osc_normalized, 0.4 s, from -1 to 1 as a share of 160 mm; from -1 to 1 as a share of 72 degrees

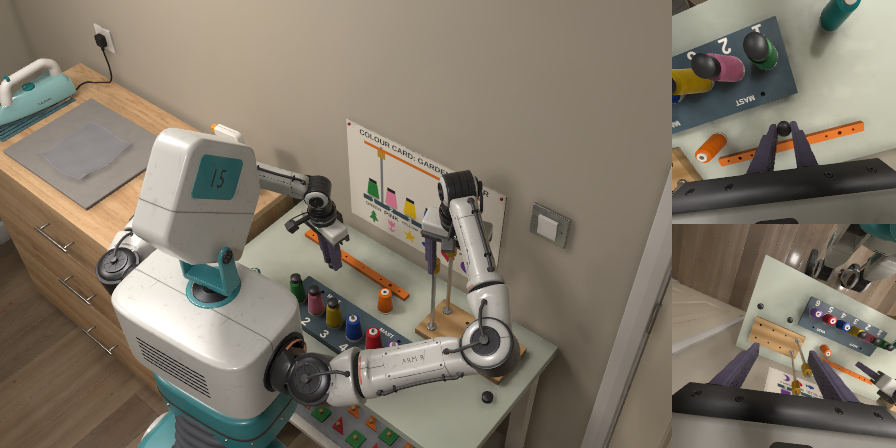R 442 -310 328, 8 1 -100, -14 99 0, 90. L 530 75 67, 9 -3 -100, 30 95 0, 25. Base. Camera -547 -761 1554, 57 43 -70, 56 -83 -6

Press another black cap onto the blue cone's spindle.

[0.000, 0.000, 0.000, 0.000, 0.000, 0.000, -0.40, -0.325, -0.354, 0.296, 0.000, 0.000, 0.000, 1.00, 0.000, 0.000, 0.000]
